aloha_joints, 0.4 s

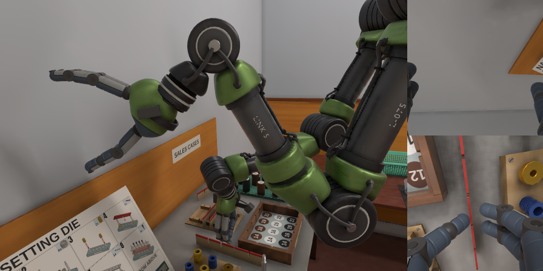R joints -43 27 58 -24 -110 -46, 475 94 76, 1 9 -100, 8 99 9, 11, tips 0 -15 145, 12 14 146, -12 14 146. L joints 27 14 138 0 -108 0, 559 469 521, 88 46 -13, -11 -6 -99, 126, tips 0 75 145, 12 -74 147, -12 -74 147. Torso joints 732. Base. Camera 201 748 604, 44 -86 -28, -90 -44 -6
[0.474, 0.238, 2.401, -0.006, -1.892, 0.005, 1.00, 0.000, 0.075, 0.145, 0.012, -0.074, 0.147, -0.012, -0.074, 0.147, -0.743, 0.464, 1.012, -0.427, -1.917, -0.799, 0.09, 0.000, -0.015, 0.145, 0.012, 0.014, 0.146, -0.012, 0.014, 0.146, 0.732, 0.000, 0.000, 0.000]

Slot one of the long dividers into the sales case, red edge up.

[0.474, 0.238, 2.400, -0.007, -1.891, 0.005, 1.00, 0.000, 0.075, 0.145, 0.012, -0.074, 0.147, -0.012, -0.074, 0.147, -0.735, 0.455, 1.014, -0.429, -1.908, -0.804, 0.09, 0.000, -0.015, 0.145, 0.012, 0.014, 0.147, -0.012, 0.014, 0.147, 0.733, 0.000, 0.000, 0.000]
